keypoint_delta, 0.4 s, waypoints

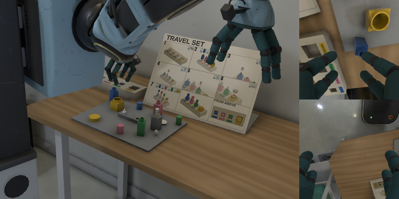R 201 213 673, 0 100 0, -69 0 73, 112, tips 19 -66 131, 19 66 131, -19 66 131, -19 -66 131. L -91 485 1282, -14 98 15, -73 0 -69, 38, tips 19 27 131, 19 -27 131, -19 -27 131, -19 27 131. Base. Camera 1350, 2 41 91, 100 -6 0

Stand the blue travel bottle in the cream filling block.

R500500500500500500500500500 L494500498502500505498500497t500500500i500499500m500499500r500501500 B500500500
